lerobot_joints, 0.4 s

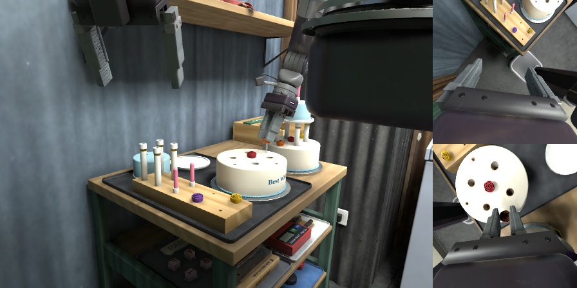R joints 22 37 40 86 -124 -29 -145, 432 -242 137, 13 38 -91, 94 -34 -1, 23. L joints 29 5 22 128 -128 -33 -131, 343 236 312, 23 -35 -91, -83 -55 0, 94. Torso joints 902. Base. Camera -9 472 323, 64 -72 -25, -75 -67 2
{"right_j1.pos": 22.1, "right_j2.pos": 37.4, "right_j3.pos": 40.1, "right_j4.pos": 86.3, "right_j5.pos": -124.0, "right_j6.pos": -29.2, "right_j7.pos": -144.7, "right_grip.pos": 25, "left_j1.pos": 28.8, "left_j2.pos": 5.3, "left_j3.pos": 22.4, "left_j4.pos": 128.4, "left_j5.pos": -128.5, "left_j6.pos": -32.6, "left_j7.pos": -131.4, "left_grip.pos": 100, "t1.pos": 902.0, "forward.pos": 0.0, "left.pos": 0.0, "turn_left.pos": 0.0}

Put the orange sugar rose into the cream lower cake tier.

{"right_j1.pos": 22.0, "right_j2.pos": 40.9, "right_j3.pos": 41.9, "right_j4.pos": 82.7, "right_j5.pos": -121.2, "right_j6.pos": -28.3, "right_j7.pos": -147.7, "right_grip.pos": 22, "left_j1.pos": 28.8, "left_j2.pos": 5.3, "left_j3.pos": 22.4, "left_j4.pos": 128.4, "left_j5.pos": -128.5, "left_j6.pos": -32.6, "left_j7.pos": -131.4, "left_grip.pos": 100, "t1.pos": 902.0, "forward.pos": 0.0, "left.pos": 0.2, "turn_left.pos": 0.0}
